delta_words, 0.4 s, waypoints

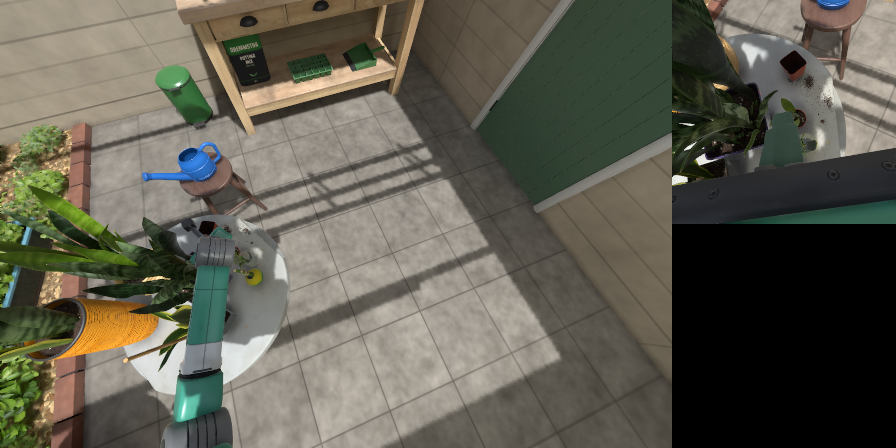R -396 678 197, -53 78 33, 52 -1 85, 0. Camera 1527, 0 93 36, 100 0 0

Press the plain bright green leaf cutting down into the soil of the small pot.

R right 0 tipaway 0
